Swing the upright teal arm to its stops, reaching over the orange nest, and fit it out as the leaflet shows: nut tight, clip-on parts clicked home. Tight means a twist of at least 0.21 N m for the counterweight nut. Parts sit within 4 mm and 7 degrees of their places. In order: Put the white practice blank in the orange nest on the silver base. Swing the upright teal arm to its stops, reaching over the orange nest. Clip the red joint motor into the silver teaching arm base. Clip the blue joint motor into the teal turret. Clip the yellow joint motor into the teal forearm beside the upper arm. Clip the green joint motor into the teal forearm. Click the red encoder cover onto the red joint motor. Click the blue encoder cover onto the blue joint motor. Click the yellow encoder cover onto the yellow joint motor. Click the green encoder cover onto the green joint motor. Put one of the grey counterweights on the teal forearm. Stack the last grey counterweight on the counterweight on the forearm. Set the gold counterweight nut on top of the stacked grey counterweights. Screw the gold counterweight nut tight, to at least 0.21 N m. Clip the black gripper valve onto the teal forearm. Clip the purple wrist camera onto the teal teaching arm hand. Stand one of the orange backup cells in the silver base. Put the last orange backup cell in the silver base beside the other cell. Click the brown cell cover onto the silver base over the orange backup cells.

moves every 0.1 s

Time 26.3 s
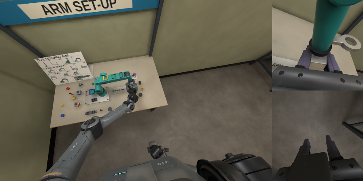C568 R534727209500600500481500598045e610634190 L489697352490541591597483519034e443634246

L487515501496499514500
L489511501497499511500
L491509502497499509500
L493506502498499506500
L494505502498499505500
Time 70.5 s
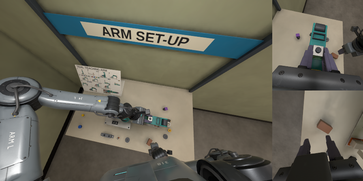C568 R534711211500600500481500598045e610639210 L524658262569571487481500402027e411569274

L500504500
hold
hold
L500501500
L500502500
L500504501
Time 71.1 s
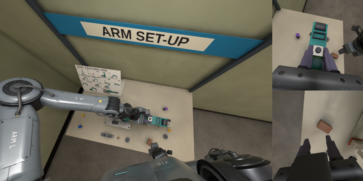C568 R534711211500600500481500598045e610639210 L524659262569571487481500402027e411570274

L500505501
L499506501500500501500
L499507501
L499508501
hold
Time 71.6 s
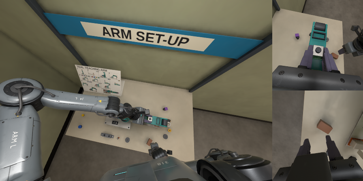C568 R534711211500600500481500598045e610639209 L524660262569571486480500402027e411571274

hold
hold
L500504501
L500502500500500501500
L500501500500500500500
L500500500
L500499500
hold
L500498500
hold
hold
L500498500500500500514
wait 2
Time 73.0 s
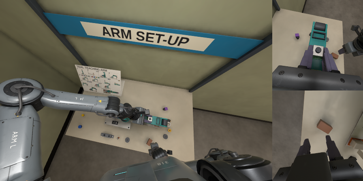C568 R534711211500600500481500598045e610639210 L524660262569571486480500402027e411571274

hold
hold
hold
L497497501
L494489502
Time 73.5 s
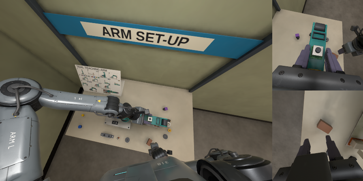C568 R534711211500600500481500598045e610639210 L523658262569571486480500402041e410570274

L484480505499499501511
L471471509498496503500e476467486
L458473515497493505500
L449484521496491506500
L444494524495489507500
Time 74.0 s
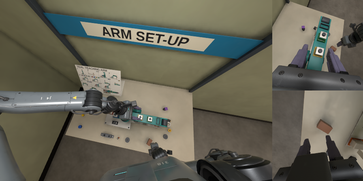C568 R534711211500600500481500598045e611639209 L503646270565575491493494400052e396556264

L442500525495488508500
L442505526495487508500e470499470
L443510526495485508500e473504472
L444517525495484508500e479511476
L444522525495484509500e482514480
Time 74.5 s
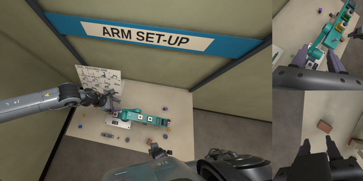C568 R534711211500600500481500598045e610639210 L471651284555584500522485403052e379555248

L446527524495483509500e488512486
L449531524496482508500e492514490
L451536523497481508500e492521491
L452539521497481508500
L454540520498481507500
